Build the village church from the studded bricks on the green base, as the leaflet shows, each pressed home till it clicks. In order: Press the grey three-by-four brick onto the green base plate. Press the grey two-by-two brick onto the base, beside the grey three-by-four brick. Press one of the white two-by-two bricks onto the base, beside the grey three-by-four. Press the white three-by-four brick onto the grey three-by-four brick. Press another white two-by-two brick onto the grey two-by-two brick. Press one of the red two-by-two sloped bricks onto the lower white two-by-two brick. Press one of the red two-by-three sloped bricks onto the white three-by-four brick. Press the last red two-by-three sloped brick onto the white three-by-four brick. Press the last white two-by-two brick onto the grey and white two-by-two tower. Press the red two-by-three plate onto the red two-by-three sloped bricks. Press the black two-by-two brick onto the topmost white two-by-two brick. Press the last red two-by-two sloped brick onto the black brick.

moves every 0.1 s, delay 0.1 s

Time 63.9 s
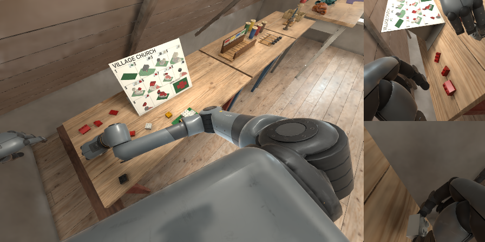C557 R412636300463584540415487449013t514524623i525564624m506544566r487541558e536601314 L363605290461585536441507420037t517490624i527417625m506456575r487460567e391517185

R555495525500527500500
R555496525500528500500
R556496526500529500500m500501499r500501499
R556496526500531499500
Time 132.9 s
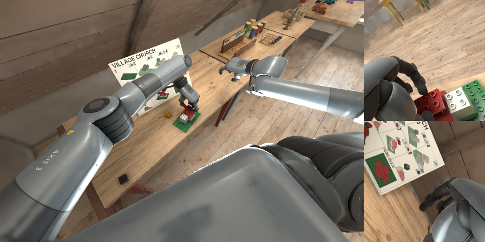C557 R561602386505585553422470555036t517510623i527582625m506543575r487541566e622547273 L511629352498600497410500544014t518476609i526435609m506455563r486457557e459561289

hold
R500501500 L499499500
R500504500e500504500 Le495503501
R500508500e500508500 Le492506502
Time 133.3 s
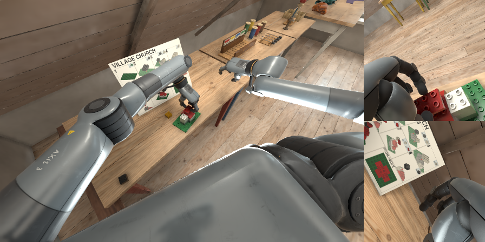C557 R561602386505585553422470555036t517510623i527582625m506543575r487541566e622547273 L510628352498600497410500544014t518476609i526435609m506455563r486457557e458561289

R499511500e500512500 Le491508502
R499514500e500515500 Le491509502
R500517500e500517500 Le490510502
R500518500e500519500 Le491511502
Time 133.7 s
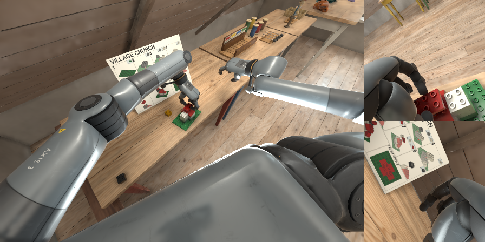C557 R561602386505585553422470555036t517510623i527582625m506543575r487541566e622547273 L510622352498600497410500544014t518476609i526435609m506455563r486457557e454558290

R500518500e500519500 Le492511502
R500517500e500517500 Le494510502
R500515500e500515500 L500500499e495509501
R500512499e500513500 Le496508501
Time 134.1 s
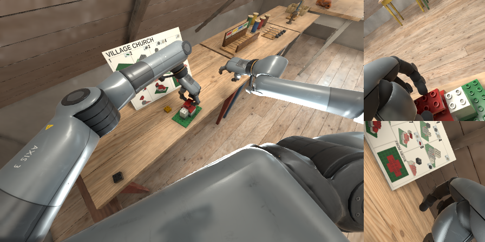C557 R561603386505585553422470555036t517510623i527582625m506543575r487541566e622547273 L511614352498600497410500544014t518476609i526435609m506455563r486457557e451555290

R500509499e500509500 Le498506501
R500505500e500505500 L500501500
hold
L500500500
